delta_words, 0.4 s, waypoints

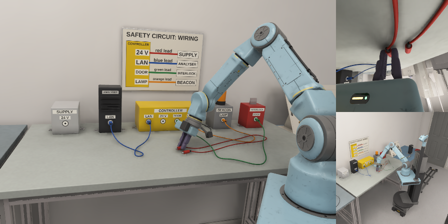R 82 392 979, -36 90 -24, 55 -1 -84, 11. Base. Camera 1230, 1 25 97, 100 -6 0

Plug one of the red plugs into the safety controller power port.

R left 14 up 50 away 27 cw 19 close 11 B500500500
